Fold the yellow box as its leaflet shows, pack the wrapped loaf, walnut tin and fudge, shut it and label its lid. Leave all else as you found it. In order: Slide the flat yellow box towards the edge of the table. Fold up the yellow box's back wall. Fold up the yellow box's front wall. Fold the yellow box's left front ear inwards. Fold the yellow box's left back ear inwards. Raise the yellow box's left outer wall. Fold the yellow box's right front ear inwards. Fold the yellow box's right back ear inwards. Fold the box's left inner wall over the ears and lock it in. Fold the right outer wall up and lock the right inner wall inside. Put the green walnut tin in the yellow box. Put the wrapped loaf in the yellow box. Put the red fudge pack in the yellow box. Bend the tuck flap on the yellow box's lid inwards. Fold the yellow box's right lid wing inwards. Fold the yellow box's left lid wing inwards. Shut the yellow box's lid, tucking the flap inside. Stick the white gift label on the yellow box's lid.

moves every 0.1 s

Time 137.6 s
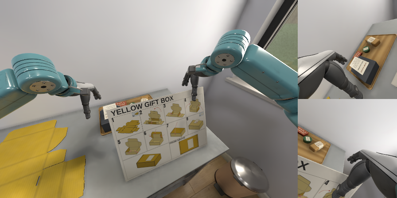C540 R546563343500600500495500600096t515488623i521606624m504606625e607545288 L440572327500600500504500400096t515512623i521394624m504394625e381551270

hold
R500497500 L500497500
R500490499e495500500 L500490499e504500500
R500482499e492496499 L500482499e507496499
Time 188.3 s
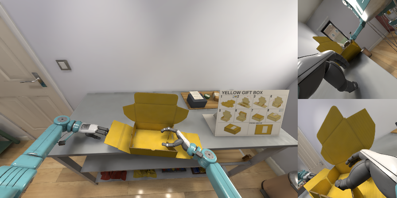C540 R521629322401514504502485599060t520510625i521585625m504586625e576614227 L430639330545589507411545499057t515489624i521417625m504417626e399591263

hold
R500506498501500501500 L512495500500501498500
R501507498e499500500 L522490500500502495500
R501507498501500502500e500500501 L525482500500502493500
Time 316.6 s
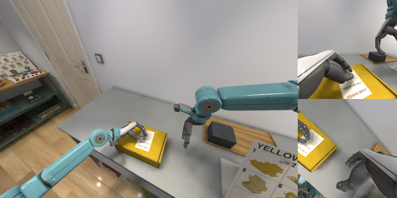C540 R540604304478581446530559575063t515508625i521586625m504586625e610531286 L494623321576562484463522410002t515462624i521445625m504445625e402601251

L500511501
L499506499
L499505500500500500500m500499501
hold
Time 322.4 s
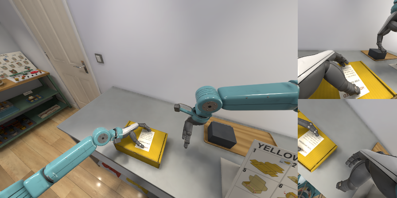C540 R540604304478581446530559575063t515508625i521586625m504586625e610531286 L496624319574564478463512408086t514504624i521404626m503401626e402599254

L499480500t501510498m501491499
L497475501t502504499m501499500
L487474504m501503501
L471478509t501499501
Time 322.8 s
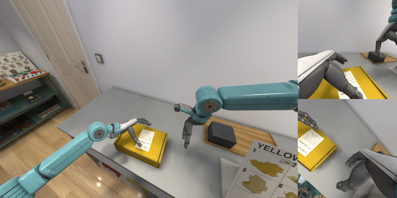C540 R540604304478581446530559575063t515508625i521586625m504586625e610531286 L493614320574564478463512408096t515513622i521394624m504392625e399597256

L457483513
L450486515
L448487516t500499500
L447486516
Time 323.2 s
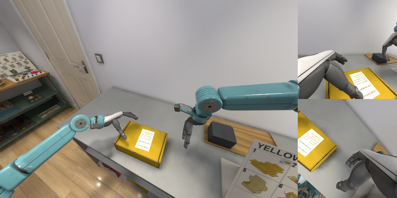C540 R541604304478581446530559575063t515508625i521586625m504586625e610531286 L474608326574564478463512408096t516512623i521394624m504393625e389589255

L447486516
L447487516
L447487516
L447487516
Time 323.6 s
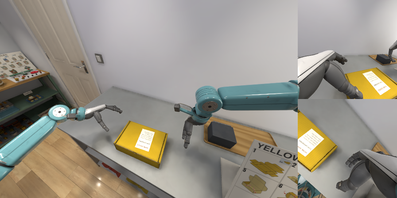C540 R541604304478581446530559575063t515508625i521586625m504586625e610531286 L451602333574564478462512408096t516512623i521394624m504393625e384583254

L458490513
L480496506
L496499501
hold
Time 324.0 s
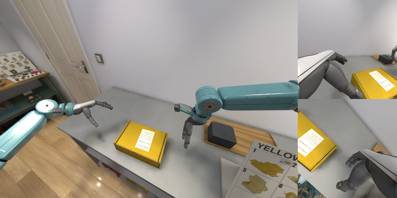C540 R541604304478581446530559575063t515508625i521586625m504586625e610531286 L440599336574564478462512408096t516512623i521394624m504393625e383581255

L500500500
hold
hold
hold
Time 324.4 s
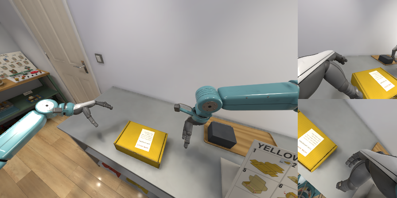C540 R540604304478581446530559575063t515508625i521586625m504586625e610531286 L440599336574564478462512408096t516512623i521394624m504393625e383581255

hold
hold
hold
hold
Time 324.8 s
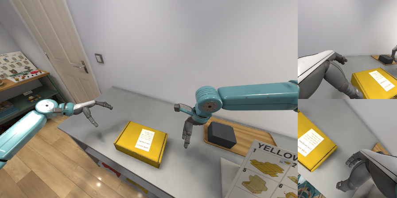C540 R540604304478581446530559575063t515508625i521586625m504586625e610531286 L440599336574564478462512408096t516512623i521394624m504393625e383581255

hold
hold
hold
hold
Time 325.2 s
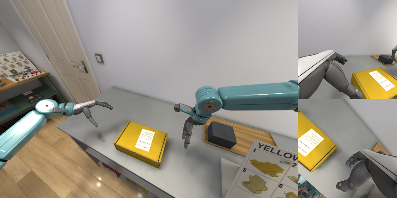C540 R540604304478581446530559575063t515508625i521586625m504586625e610531286 L440599336574564478462512408096t516512623i521394624m504393625e383581255

done
